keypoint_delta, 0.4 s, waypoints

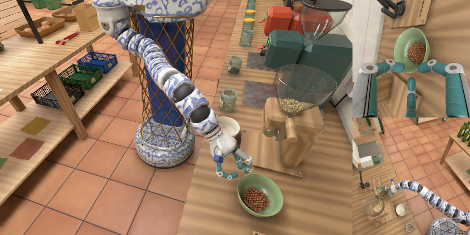R 205 577 335, 58 65 -49, -49 76 42, 29, tips 0 -23 133, 19 12 133, -19 12 132. Camera 672, -1 69 72, 100 2 0

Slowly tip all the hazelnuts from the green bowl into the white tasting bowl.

R500520500502497499497504503t500500500i500500500m500500500
